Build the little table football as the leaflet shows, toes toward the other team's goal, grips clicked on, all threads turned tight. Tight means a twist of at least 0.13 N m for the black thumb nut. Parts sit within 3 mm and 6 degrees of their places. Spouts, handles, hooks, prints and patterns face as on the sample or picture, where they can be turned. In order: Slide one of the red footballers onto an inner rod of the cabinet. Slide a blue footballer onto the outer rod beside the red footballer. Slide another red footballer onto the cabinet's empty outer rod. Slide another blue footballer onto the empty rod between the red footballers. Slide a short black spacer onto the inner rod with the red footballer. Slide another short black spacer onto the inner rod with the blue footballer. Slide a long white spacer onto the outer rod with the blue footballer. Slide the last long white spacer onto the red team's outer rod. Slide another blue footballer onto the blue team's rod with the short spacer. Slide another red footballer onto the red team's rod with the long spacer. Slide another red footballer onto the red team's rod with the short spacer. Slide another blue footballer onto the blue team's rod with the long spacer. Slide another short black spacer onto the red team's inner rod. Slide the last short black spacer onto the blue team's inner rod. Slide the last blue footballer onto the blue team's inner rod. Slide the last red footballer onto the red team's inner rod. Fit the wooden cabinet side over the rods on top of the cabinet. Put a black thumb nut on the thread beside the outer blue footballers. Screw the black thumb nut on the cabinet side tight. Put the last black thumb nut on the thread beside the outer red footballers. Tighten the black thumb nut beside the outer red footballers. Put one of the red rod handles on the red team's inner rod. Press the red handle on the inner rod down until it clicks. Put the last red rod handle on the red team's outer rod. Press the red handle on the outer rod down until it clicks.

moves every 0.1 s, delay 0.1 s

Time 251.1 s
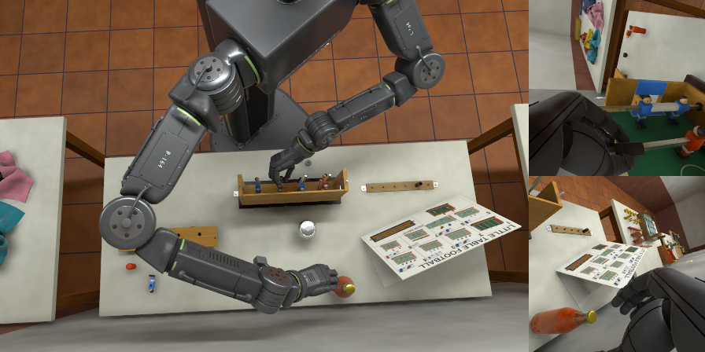C577 R527739239516594470588500547050t513508604i518571605m504571605r489571602l477573591e437676269 L509774309501575434600502505006t512471604i518450606m503455604r490458602l476457592e594732376

L500529504484499497500
L500537503490499498500
L501540503
L501533502
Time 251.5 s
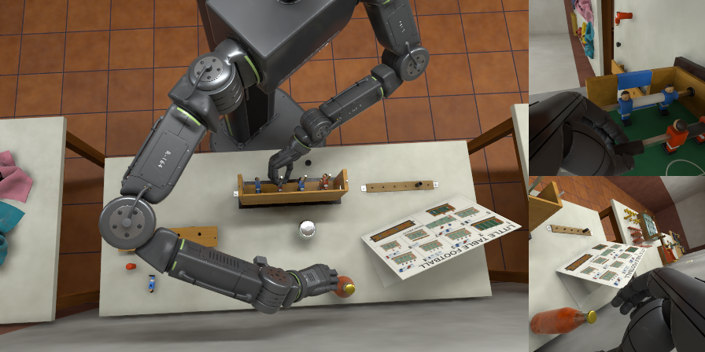C577 R527739239516594470588500547050t513508604i518571605m504571605r489571602l477573591e437676269 L509784309504565424600500506007t513472605i517451606m503454605r490458602l476457592e589740385

L501522502i500510497m501504498
L501511502
L501505502
hold
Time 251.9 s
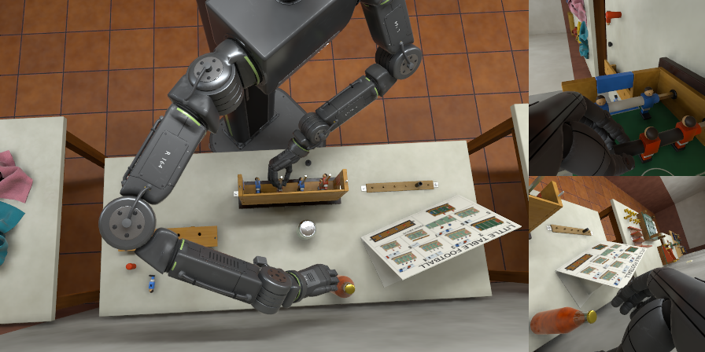C577 R527739238516594470588500547050t513508604i518571605m504571605r489571602l477573591e437676269 L509790309504564423600500506007t513472605i519451606m503454605r490458602l476457592e587742387

hold
L500499501500500500500
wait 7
Li499508497m500505497
L501500501501500500500t501496499i499504499m500502499
L501500502503500500500t500501500i500499500m500499500
L502500502r500499500l500499500
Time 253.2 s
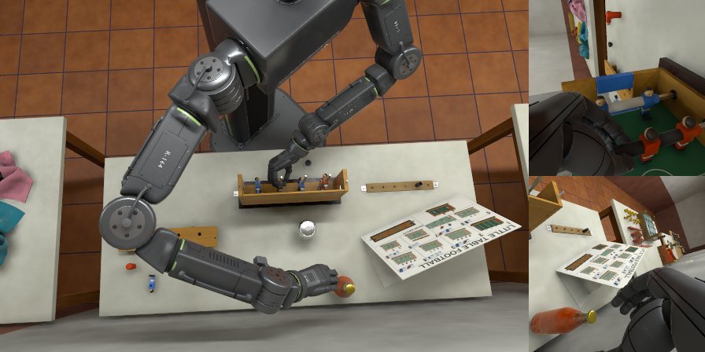C577 R527739239516594470588500547050t513508604i518571605m504571605r489571602l477573591e437676269 L509790309504564423600501506007t513472605i518451606m503454605r490458602l476457592e587742387

Lt500502500i500499500m500498500r500498500l500498500
L501496507499500500500t500502500i500498500m500498500r500497500l500497500
L500491514498500500500t500504500i500497500m500497500r500496500l500496500
L499484523t500507500i500492499m501490499r500490500l499488500
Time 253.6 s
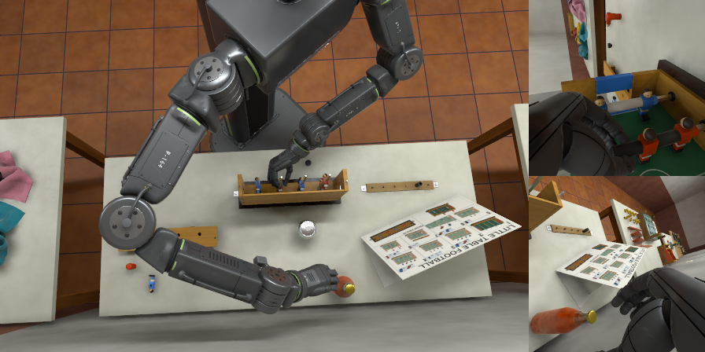C577 R527739239516594470588500547050t513508604i518571605m504571605r489571602l477573591e437676269 L509790309504566425600500505013t512474605i518448606m503450606r490457602l476455592e588741386

L500480529t500511499i500488499m501484498r500480500l500484501
L506480534504498498500t500511499i499487499m500484498r500481499l501481500
L516485535509495497500i499492500m500491500r500488500l501488500
L531493532514492496500m500498500r500494500l501493499
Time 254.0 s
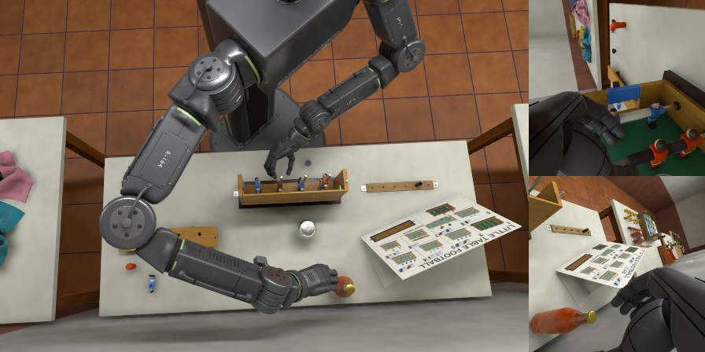C577 R527739239516594470588500547050t513508604i518571605m504571605r489571602l477573591e437676269 L509785318504565425600500506036t512484604i518437605m504435605r489438602l476438592e590742393

L545502529516489496500m500501501
L556509525516488496500r500499500
L562512522515487497500
L564513518514487498500
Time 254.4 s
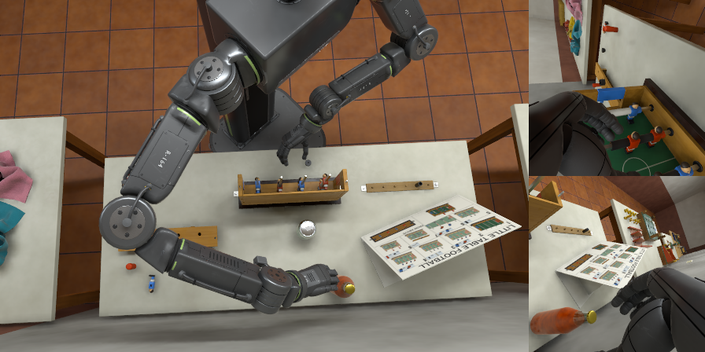C577 R527739239516594470588500547050t513508604i518571605m504571605r489571602l477573591e437676269 L522784328515576437599494516042t512488604i518433605m504433605r489433602l477432592e598738400

L565514515514487499500
L565514511513487500500
L566514509512487500500
L567514505511488501500
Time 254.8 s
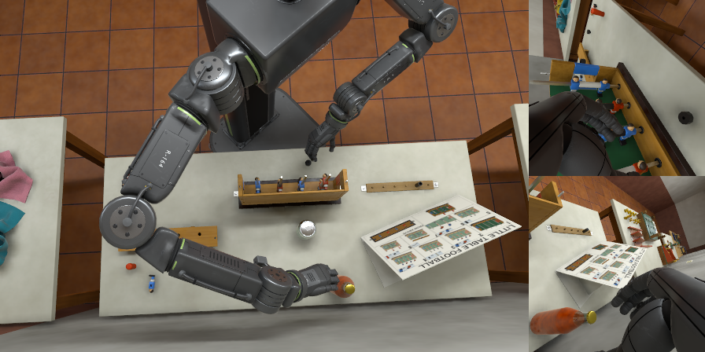C577 R527739239516594470588500547050t513508604i518571605m504571605r489571602l477573591e437676269 L544789334524585453595489528042t512489604i518433605m504433605r489433602l477431591e608729408

L567513503510488501500
L568513499509487502500
L568512497508487502500
L568512494507487503500
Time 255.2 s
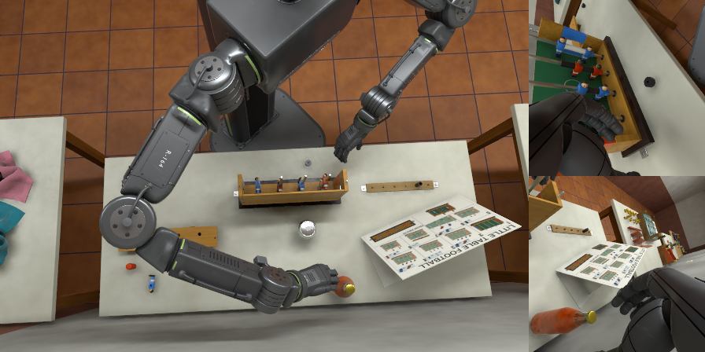C577 R527739239516594470588500547050t513508604i518571605m504571605r489571602l477573591e437676269 L569795335528591469590486542042t512489604i518433605m504433605r489433602l477431591e616717411

L567511491506487504500e514473487
L566511487505486504500e512475481
L566510483503486504500e509479477
L565509479501486504500e505487478
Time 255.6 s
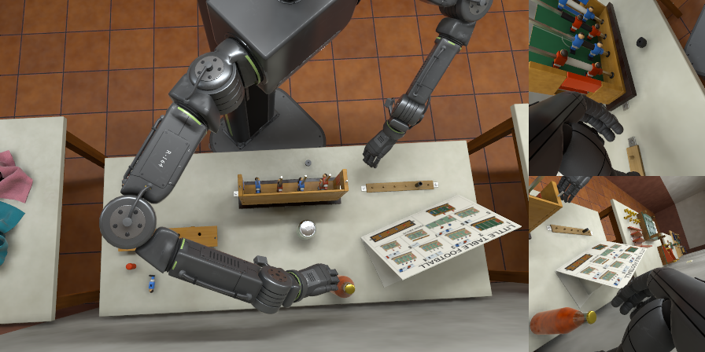C577 R527739239516594470588500547050t513508604i518571605m504571605r489571602l477573591e437676269 L591799332528594480583487553042t512489604i518433605m504433605r489433602l477431591e621709406

L564508475500486505500e498502483
L562508471497485505500e492515487
L557509469494485505500
L543510474491487504500
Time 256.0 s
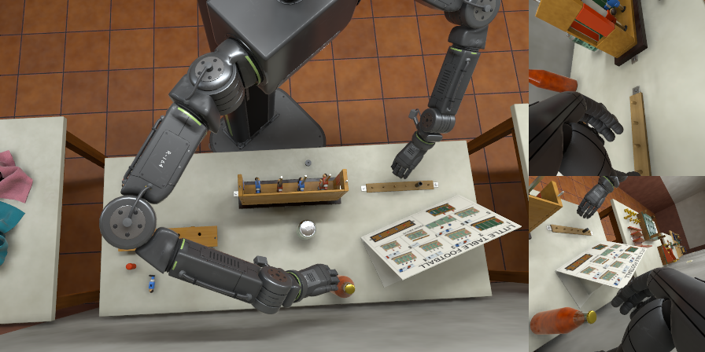C577 R527739239516594470588500547050t513508604i518571605m504571605r489571602l477573591e437676269 L610802325526595484576490565042t512489604i518433605m504433605r489433602l477431591e620709402

L527510483491491502500
L513507492493495501500
hold
hold
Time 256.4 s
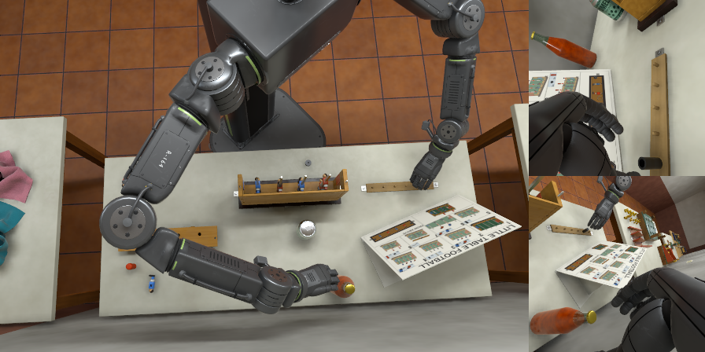C577 R527739239516594470588500547050t513508604i518571605m504571605r489571602l477573591e437676269 L622805317525594478568499574042t512489604i517433605m504433605r489433602l477431591e616718400

hold
hold
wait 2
L498500501
hold
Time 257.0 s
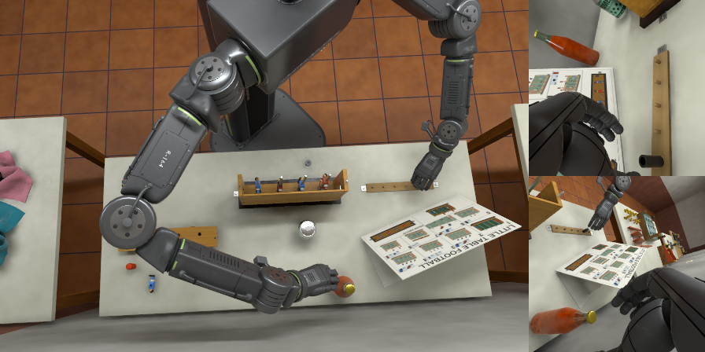C577 R527739239516594470588500547050t513508604i518571605m504571605r489571602l477573591e437676269 L622805317525594477567500574042t512489604i517433605m504433605r489433602l477431591e615719400

hold
L499499501
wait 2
L503508498500499499500t500497501i500503500m500503500r500503500l500504500
L506517496t500495501i500505500m500505500r500505500l500506500
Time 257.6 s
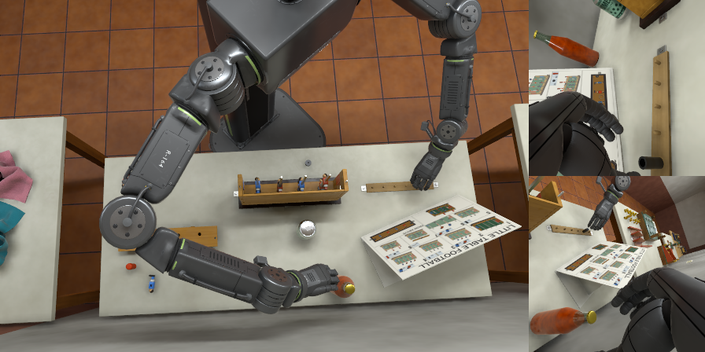C577 R527739239516594470588500547050t513508604i518571605m504571605r489571602l477573591e437676269 L621805317525594477567500574042t512488604i517434605m504433605r489433602l477431591e615719400

L507526494i500505500m500505500r500505500l500506500
L508528494t500495500i500505500m500505500r500505500l500506500
L507526495t500495500i500505500m500505500r500505500l500505500
L505520497t500495500i500505500m500505500r500505500l500505500
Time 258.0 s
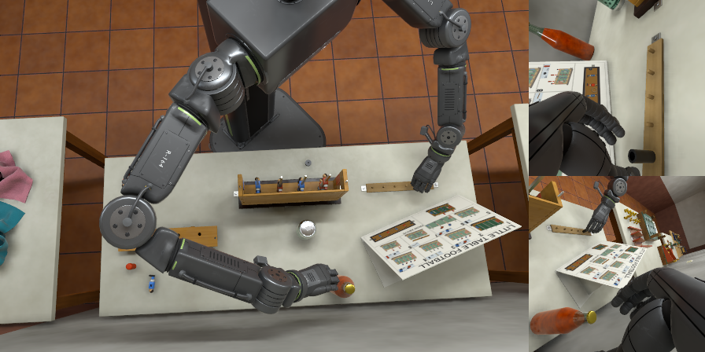C577 R527739239516594470588500547050t513508604i518571605m504571605r489571602l477573591e437676269 L624813315525594477567500574030t512483605i517440605m504440605r489439602l477439591e608727394

L502512499t500495500i500505500m500505500r500505500l500505500
Lt500494500i500505500m500505500r500505500l500505500
Lt500494500i500505500m500505500r500505500l500505500
L500500501t500494500i500506500m500505500r500505500l500505500
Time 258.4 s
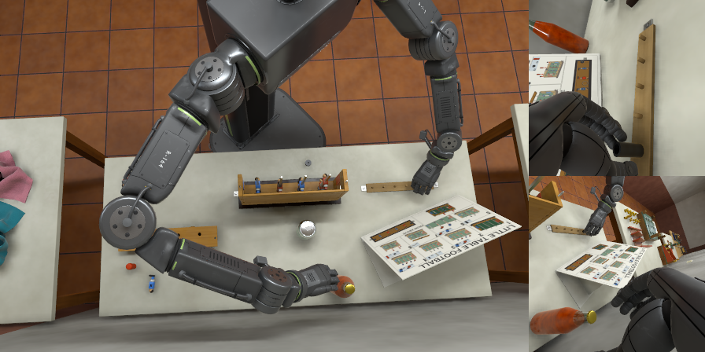C577 R527739239516594470588500547050t513508604i518571605m504571605r489571602l477573591e437676269 L625818314526594477567500575020t512478605i517445605m504445605r489444602l477445592e605729391

Lt500494500i500506500m500505500r500505500l500505500
Lt500494500i500506500m500506500r500505500l500505500
Lt500499499i500501499m500506499r500505500l500505500
Lm500506500r500505500l500505500
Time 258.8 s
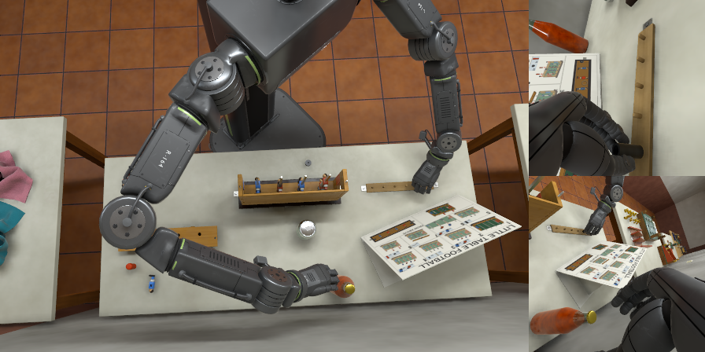C577 R527739239516594470588500547050t513508604i518571605m504571605r489571602l477573591e437676269 L625818314526594477567500575009t512472606i518450606m504452606r489451602l477452592e605729391

Lt501493499i500505499m500500499r500507500l500505500
Lt501488497i500508498
Lt501485496i500509498m500499499
Lt501487496i499509497m500502499
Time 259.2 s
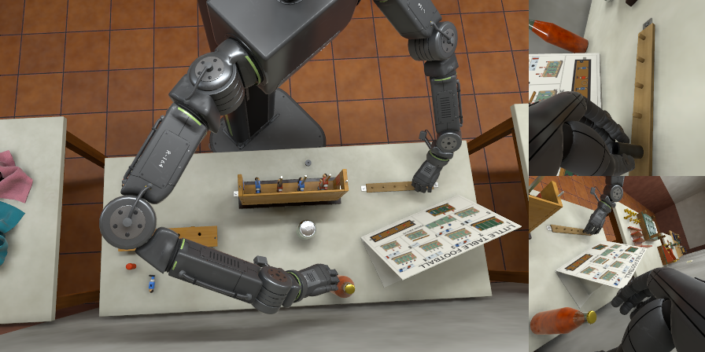C577 R527739239516594470588500547050t513508604i518571605m504571605r489571602l477573591e437676269 L625818314526594477567500575006t512471605i518450606m504454605r489458602l476457592e605729391

Lt502489497i499510497
hold
L500496501i499511496
L500491501t503489496
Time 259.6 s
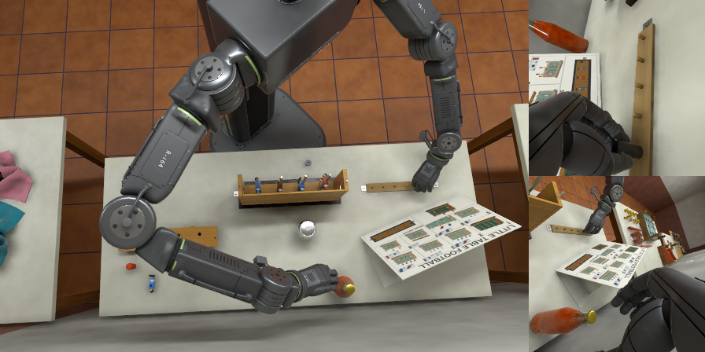C577 R527739239516594470588500547050t513508604i518571605m504571605r489571602l477573591e437676269 L625818314526594477567500575005t511470605i518450606m504454605r489459602l476457592e605729391

L498482501500501501500
L493471501500504502500e520480512
L483461502501508503500t503488496
L470455503501511504500t503487496i499511496
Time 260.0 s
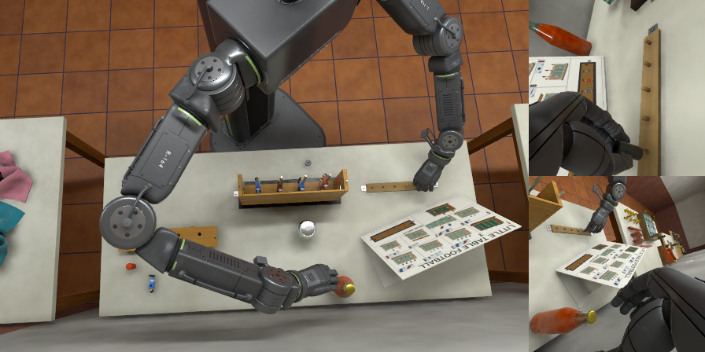C577 R527739239516594470588500547050t513508604i518571605m504571605r489571602l477573591e437676269 L625813314525594477568500574005t511470605i518450606m504455605r489459602l476457592e609726394

L459453504501513504500t504486496i499512496
L452453504501513504500t504485495
L449454504501513504500i498513495
L447455503501513504500i498514495e514472503
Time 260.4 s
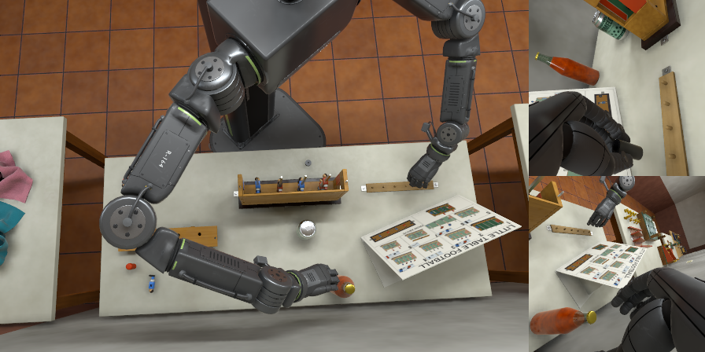C577 R527739239516594470588500547050t513508604i518571605m504571605r489571602l477573591e437676269 L611797314518595475577502563004t512469605i519449607m504455605r489459602l476457592e618713401

L446457502501513504500e512473498
L445458501500513503500i499513496e510475494
L445459501500513503500e507479490
L444460500501513503500i499514495
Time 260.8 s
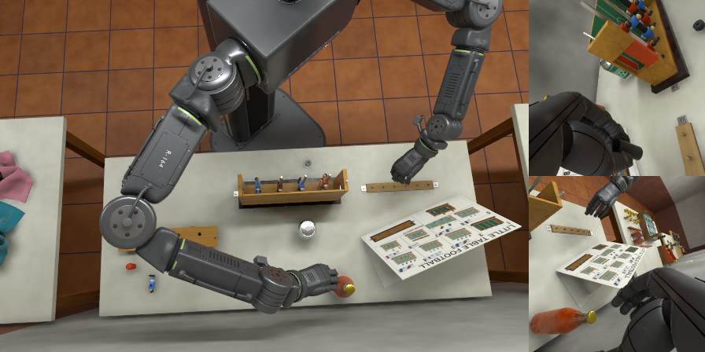C577 R527739239516594470588500547050t513508604i518571605m504571605r489571602l477573591e437676269 L593783315511596473586504552004t512469604i518449607m504455604r489459602l476457592e622704400

L443461499501513503500
L442462498501513503500
L441463498500512502500
L441465498500512502500e497486471
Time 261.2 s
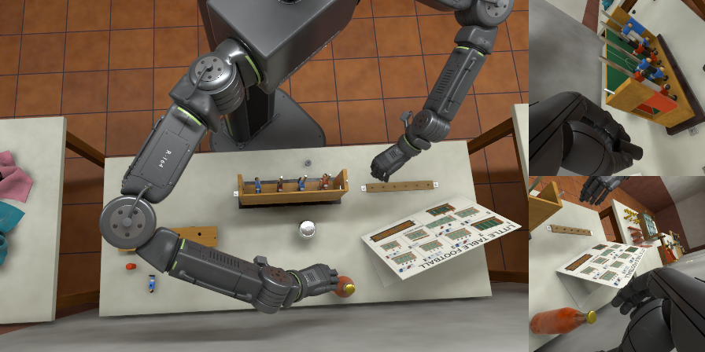C577 R527739239516594470588500547050t513508604i518571605m504571605r489571602l477573591e437676269 L577772314505596473591506540004t512469604i519450607m504455604r489459602l476457592e623700396

L440467497500512502500e495487467
L440468496500513502500e491489462
L439471495500513502500e488492460
L438473495500514502500e484493457
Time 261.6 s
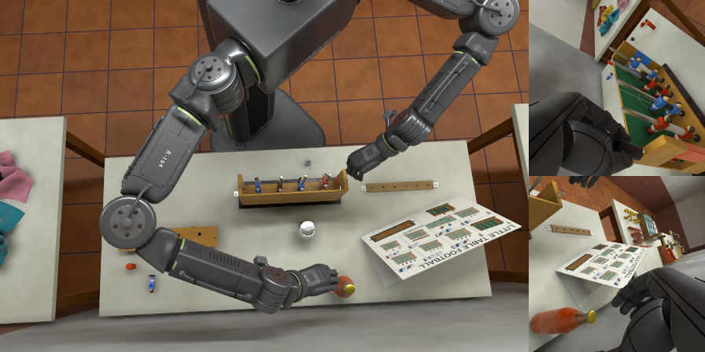C577 R527739239516594470588500547050t513508604i518571605m504571605r489571602l477573591e437676269 L557760313500596473596508527004t512469604i519450607m504455604r489459602l476457592e621696385

L437480494500514502500
L436488493499515501500
L444499493499513501500t504487496m500501500
L460511495499509501500
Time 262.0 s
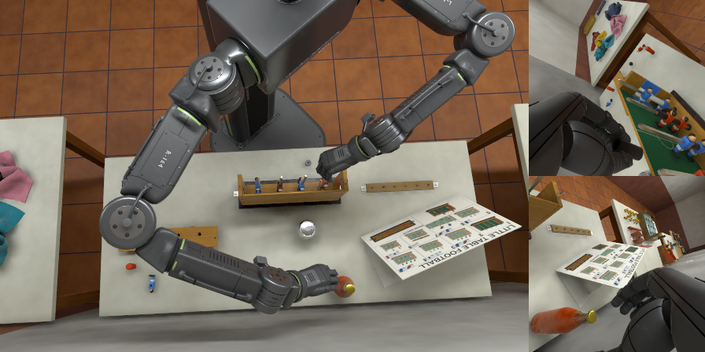C577 R527739239516594470588500547050t513508604i518571605m504571605r489571602l477573591e437676269 L534753310494596474599509510004t512469604i519450607m504455604r489459602l476457592e613695367

L478515498499505500500i497515494
hold
L497505502499501500500i498514495
hold
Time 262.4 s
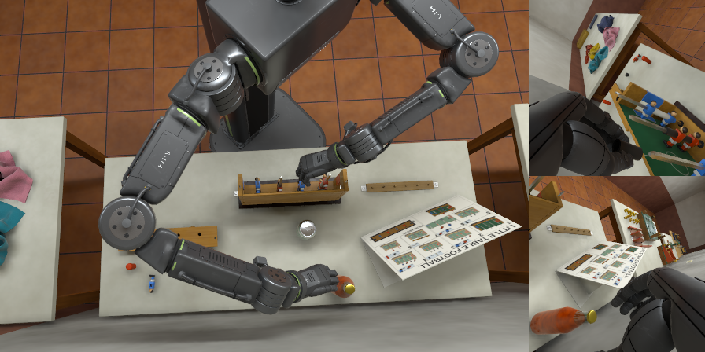C577 R527739238516594470588500547050t513508604i518571605m504571605r489571602l477573591e437676269 L526757308492596474600509503004t512470605i517450607m504455605r489459602l476457592e609698363

hold
hold
L500499501
Lt503486495m500499500
L501499501
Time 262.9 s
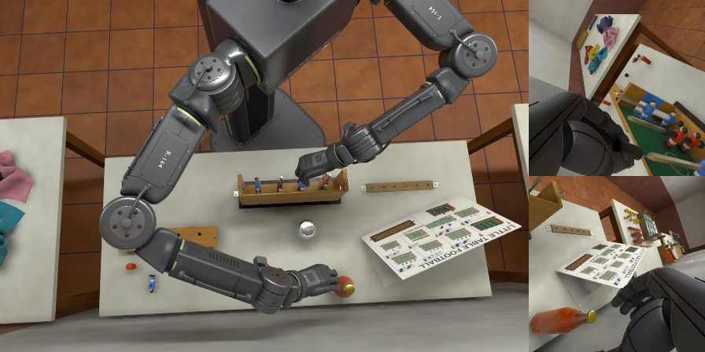C577 R527739239516594470588500547050t513508604i518571605m504571605r489571602l477573591e437676269 L526757308492596473600510503004t513469605i517449607m504456605r489459602l476457592e609698363

hold
L501499501
hold
hold
L500501502501500500500
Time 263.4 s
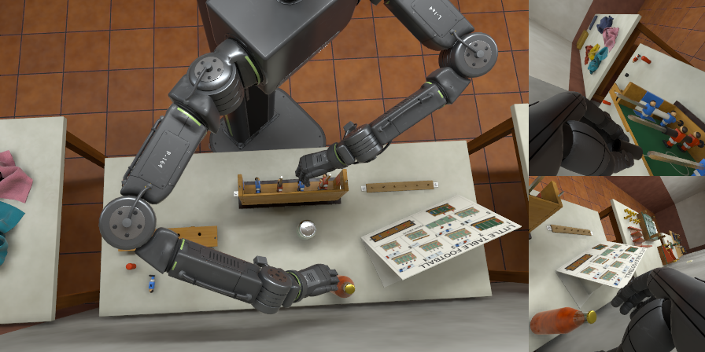C577 R527739239516594470588500547050t513508604i518571605m504571605r489571602l477573591e437676269 L526757308492596473600510503004t513469605i517449607m504455605r489459602l476457592e609698363

L501503502502500501500
L501505502504500501500
L501506502505500501500t502487496
L501506502505500501500
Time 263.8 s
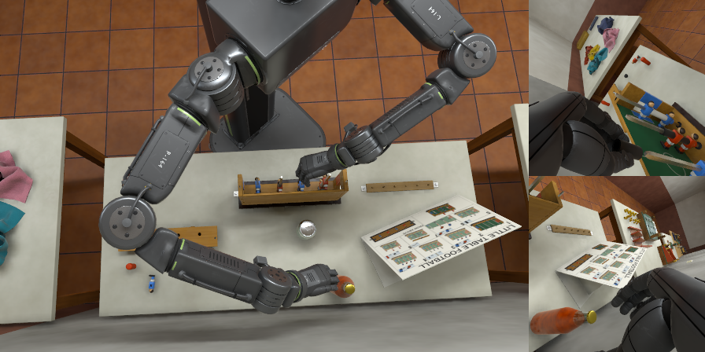C577 R527739239516594470588500547050t513508604i518571605m504571605r489571602l477573591e437676269 L526759309491597477599510503004t513469605i517449607m504455605r489459602l476457592e609700363

L500506501
L500506501
L500505502
L500505502
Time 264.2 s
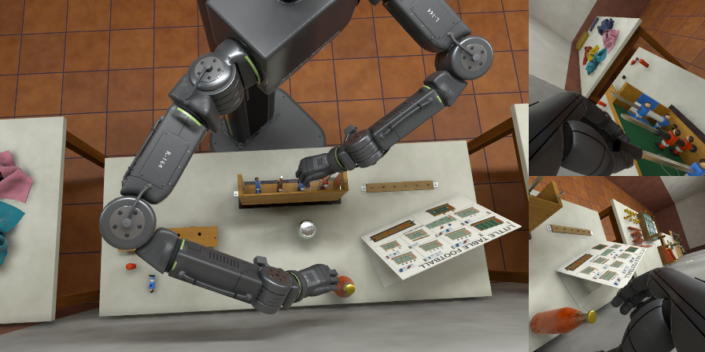C577 R527739239516594470588500547050t513508604i518571605m504571605r489571602l477573591e437676269 L526761309490597480599511504005t512469605i517449607m504455605r489459602l476457592e608701363

L500505502e499500499
L500505501
L500505501
L500504501
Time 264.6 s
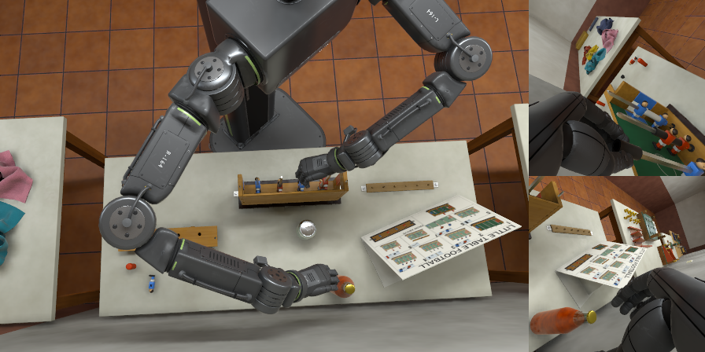C577 R527739239516594470588500547050t513508604i518571605m504571605r489571602l477573591e437676269 L526763309490597480599511504005t512469605i517449607m504455605r489459602l476457592e608701363

hold
hold
hold
L500506502495499499500m500499501
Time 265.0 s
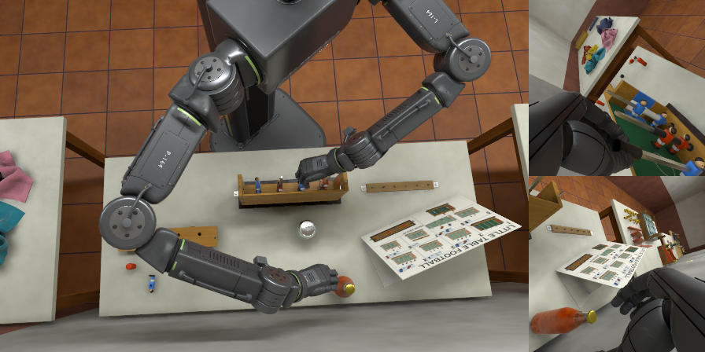C577 R527739239516594470588500547050t513508604i518571605m504571605r489571602l477573591e437676269 L526763309490597480599511504005t512469605i517449607m504455605r489459602l476457592e607702363

L500512503490499498500
L500515504484498496500t502488496i500513495
L499515505481498496500t502489496
L499513506478499496500
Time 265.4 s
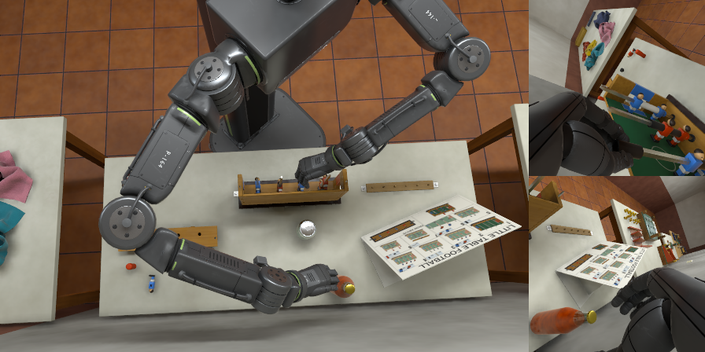C577 R527739239516594470588500547050t513508604i518571605m504571605r489571602l477573591e437676269 L527768309494594466600508504005t512469605i519449607m503454606r489459602l476457592e608704365

L498513506477499496500t502490497m500501500
L499513505476498496500m500503498
L499514505476498495500i498512496
L499514505476498495500
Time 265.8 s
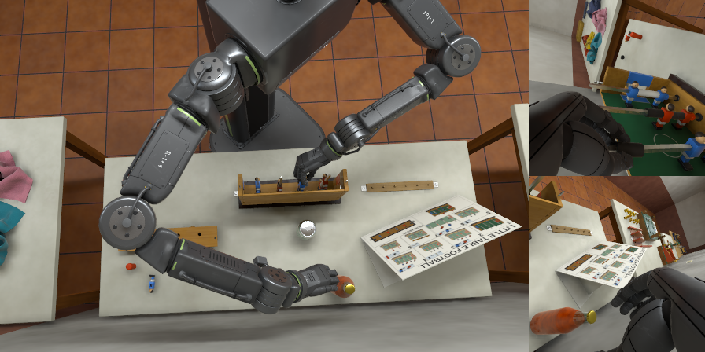C577 R527739239516594470588500547050t513508604i518571605m504571605r489571602l477573591e437676269 L526771309498584446600505504005t512470605i519450606m503455605r489459602l476457592e609713372

L500516504477498495500m500501499
L500522504481498496500
L500530503486498497500
L500537503491499498500
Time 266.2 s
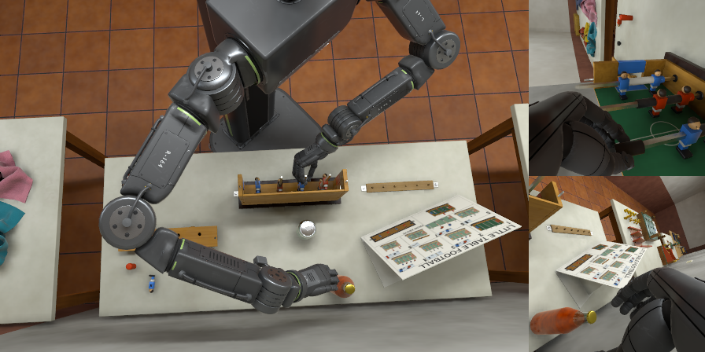C577 R527739239516594470588500547050t513508604i518571605m504571605r489571602l477573591e437676269 L526777310503569427600502505006t512471605i518450606m503454605r489459602l476457592e605727386

L500540502
L500532502
L500522502
L500511502
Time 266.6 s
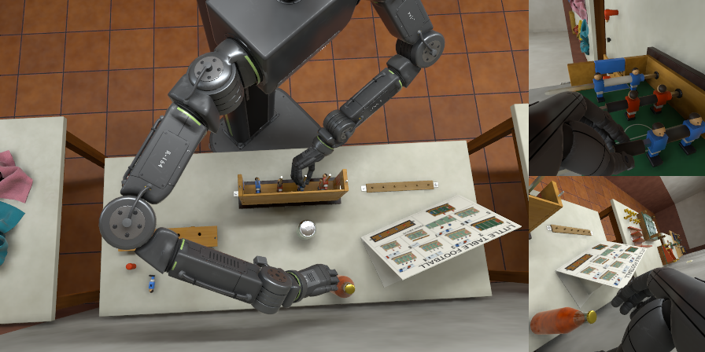C577 R527739238516594470588500547050t513508604i518571605m504571605r489571602l477573591e437676269 L526789310504564424600501506006t512471605i518451606m503453605r489459602l476457592e598735391

hold
hold
hold
L500499501
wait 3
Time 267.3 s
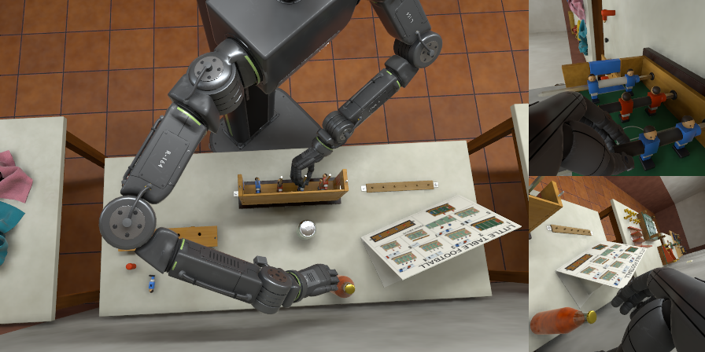C577 R527739239516594470588500547050t513508604i518571605m504571605r489571602l477573591e437676269 L526790310504564424600501506007t512471605i518451606m503453605r489459602l476457592e598736392

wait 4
Rt500501500i500499500l500499500 Li499510496m501504498
R498502503501496502500r500496500l500496500 L501500501501500500500t501494498i499505498m500502499
R495506504502492505500t500506500i500497500m500499500 L501501501502500500500t500501500i500499500m499500500
R488515507503486508500t500503500m500498500r500498500 Lm500499500r500499500l500499500
R481523509503482509500i500499500m500499500r500499500 L501500502t500502500i500499500m500498500r500498500l500498500
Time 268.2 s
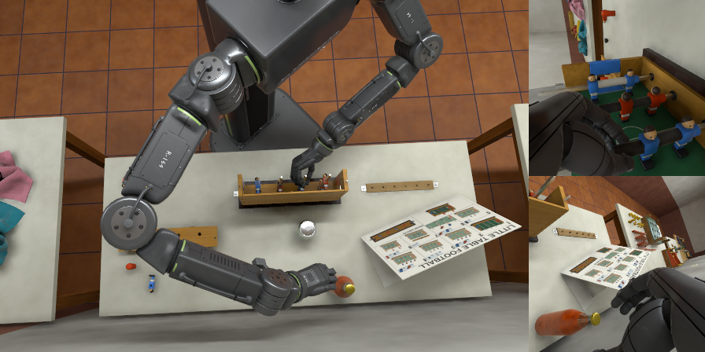C577 R526741239514595473584503554045t513511604i518568605m504570605r489567602l477569592e438676268 L526790310504566425600501506009t512473605i518449606m503452606r489459602l476457592e598735391

R473531512504479510500t500506500i500496500m500497500 L500496507499500500500t500502500i500498500m500497500r500497500l500497500
R468535514504478510500t500501500i500499500m499500500 L500491514498500499500t500503500i500497500m500497500r500496500l500496500
R464538514503477510500t500505500i500497500m500499500 L499485523t501507499i500493499m500491499r500490500l500488500
R461539514503477510500t500498500i500501500m500498500 L500479529t501511499i500489499m501487498r500483500l500486501
